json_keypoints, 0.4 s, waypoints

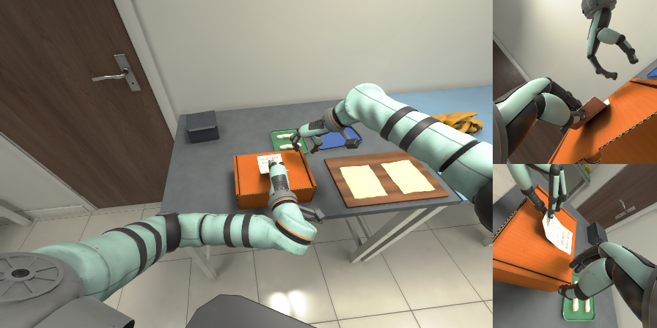R 598 25 925, 11 0 -99, 0 100 0, 34, tips 13 16 105, 18 62 106, 3 63 105. L 491 91 921, 66 31 -68, -58 -37 -73, 0, tips 13 -33 104, 18 -41 105, 4 -43 105. Base. Head 20 42. Camera 140 28 1361, 60 25 -76, 34 -94 -5
{"right": {"points": [585.7, 24.8, 1044.7, 598.5, -2.0, 925.4, 598.3, 51.7, 925.4], "thumb": [12.6, 16.1, 104.6], "index": [17.7, 62.0, 105.5], "middle": [3.5, 62.6, 105.3]}, "left": {"points": [411.4, 53.3, 1003.1, 484.9, 87.2, 914.0, 496.5, 94.6, 928.6], "thumb": [12.9, -33.3, 104.0], "index": [18.3, -41.4, 105.2], "middle": [4.0, -42.9, 104.7]}, "base": [0.0, 0.0, 0.000], "head": [0.348, 0.732]}

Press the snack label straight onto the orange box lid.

{"right": {"points": [585.7, 24.8, 1044.8, 598.5, -1.8, 925.4, 598.3, 51.6, 925.4], "thumb": [12.6, 16.3, 104.6], "index": [17.7, 61.3, 105.5], "middle": [3.4, 62.8, 105.4]}, "left": {"points": [410.2, 52.5, 998.3, 480.7, 85.3, 906.4, 492.8, 92.9, 920.5], "thumb": [13.7, -42.9, 100.3], "index": [17.0, -34.5, 102.2], "middle": [3.4, -39.8, 103.2]}, "base": [0.0, 0.1, 0.000], "head": [0.347, 0.730]}
